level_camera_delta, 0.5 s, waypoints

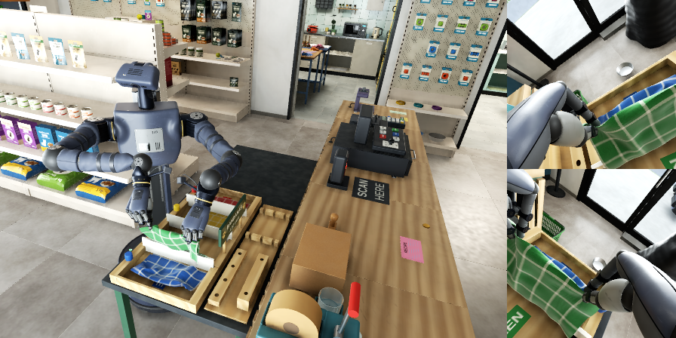R -328 752 910, 21 98 -3, -13 0 -99, 0, tips 14 43 125, 17 54 126, 7 45 63, -10 43 56, -22 42 51. L -177 759 845, -8 100 3, 33 0 94, 0, tips 8 -41 124, 18 -49 125, 6 -45 63, -10 -43 56, -22 -42 51. Base. Camera 929, 3 49 87, 100 -5 0

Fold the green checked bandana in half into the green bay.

R501526502500500500501t503526489i504473488m500500500r500500500l501499500 L500525503500500499500t509475490i503521489m500500500r500500500l500500500 B500500500
